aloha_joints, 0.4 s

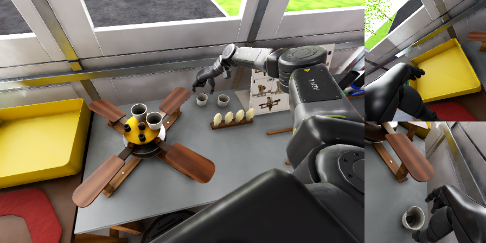R joints 82 51 -110 48 -36 52 103, 559 -419 88, -1 0 -100, 62 78 0, 48, tips 15 4 124, 15 89 125, 6 44 74, -10 40 66, -21 40 59. L joints 117 77 -104 116 77 -69 42, 447 350 325, 0 0 -100, -100 0 0, 96, tips 15 12 123, 21 -106 124, 4 -106 125, -13 -107 122, -28 -104 102. Torso joints 356. Base. Head -28 52. Camera 62 -35 641, 54 -29 -79, -47 -88 0
[2.046, 1.346, -1.821, 2.024, 1.341, -1.212, 0.727, 1.00, 0.015, 0.012, 0.123, 0.021, -0.106, 0.124, 0.004, -0.106, 0.125, -0.013, -0.107, 0.122, -0.028, -0.104, 0.102, 1.427, 0.893, -1.912, 0.837, -0.633, 0.915, 1.792, 0.49, 0.015, 0.004, 0.124, 0.015, 0.089, 0.125, 0.006, 0.044, 0.074, -0.010, 0.040, 0.066, -0.021, 0.040, 0.059, 0.356, 0.000, 0.000, 0.000, -0.488, 0.909]

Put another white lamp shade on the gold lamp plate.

[2.046, 1.345, -1.821, 2.024, 1.341, -1.212, 0.726, 1.00, 0.015, 0.012, 0.123, 0.021, -0.106, 0.124, 0.004, -0.106, 0.125, -0.013, -0.107, 0.122, -0.028, -0.104, 0.102, 1.402, 0.884, -1.903, 0.822, -0.625, 0.901, 1.771, 0.50, 0.015, 0.004, 0.124, 0.015, 0.090, 0.125, 0.006, 0.043, 0.074, -0.010, 0.040, 0.065, -0.022, 0.040, 0.058, 0.356, 0.000, 0.000, 0.000, -0.486, 0.907]
